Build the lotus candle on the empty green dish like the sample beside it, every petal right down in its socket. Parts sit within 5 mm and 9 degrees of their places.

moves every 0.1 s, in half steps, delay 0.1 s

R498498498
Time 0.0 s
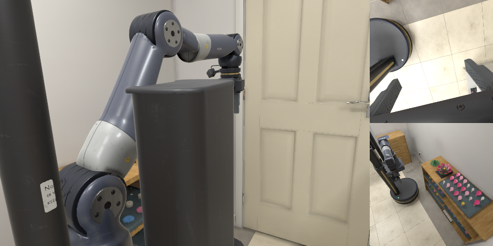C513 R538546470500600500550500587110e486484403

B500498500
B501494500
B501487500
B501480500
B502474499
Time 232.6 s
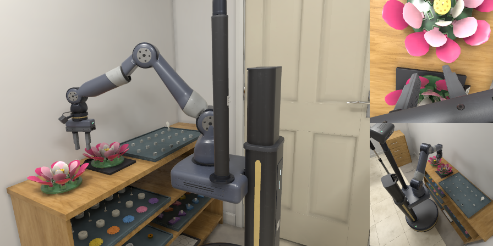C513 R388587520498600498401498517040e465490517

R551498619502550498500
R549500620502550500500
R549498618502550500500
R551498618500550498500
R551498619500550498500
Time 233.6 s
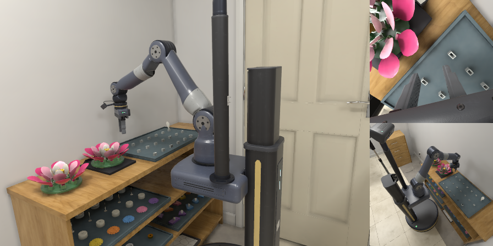C513 R415586585499600500458500591040e478487544

R549498618500550498500
R549498618500550498500
R551500619502550500500
R549500616502548500500
R549500616500550498500
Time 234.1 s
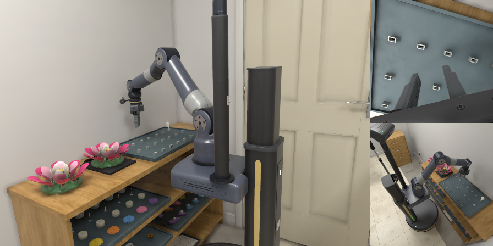C513 R431587621500600500509500600040e482497564

R549504616500550498500
R545510606500546500500
R539514591502542500500
R528516564502532500500
R518512540500520500500
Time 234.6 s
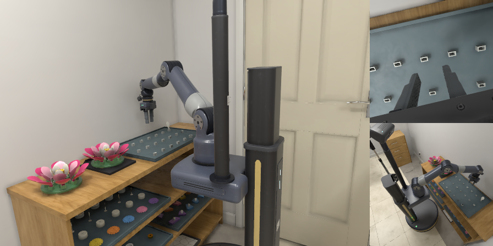C513 R442589648501600499547500588040e485510579

R509504519500510500500
hold
R502498498
hold
hold
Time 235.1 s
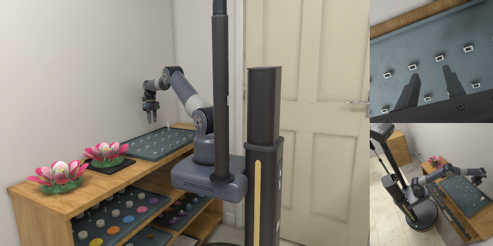C513 R444591653501600499556500583040e485515582

hold
R499500496
R499500494
R499498496
hold
hold
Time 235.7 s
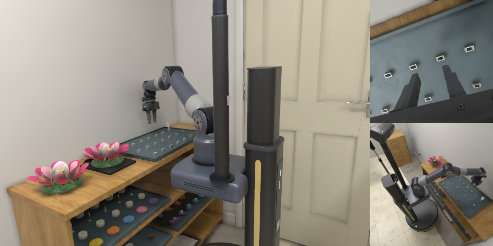C513 R444591653501600499556500583040e485515582

hold
B500496500
B500486500
B499471500
B499458500
B499448499
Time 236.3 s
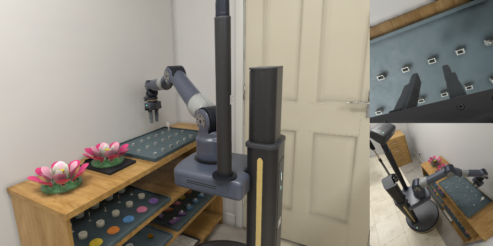C513 R448591660501600499556500583040e489515587

B499443499
B499442500
B499447500
B499456500
B499468500
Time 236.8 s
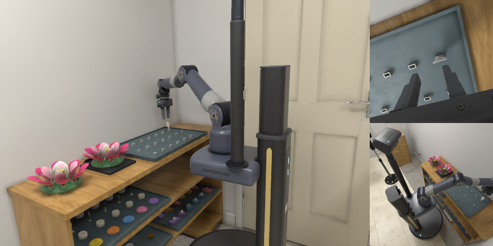C513 R465591685501600499556500583040e505515612

B499481500
hold
hold
hold
hold
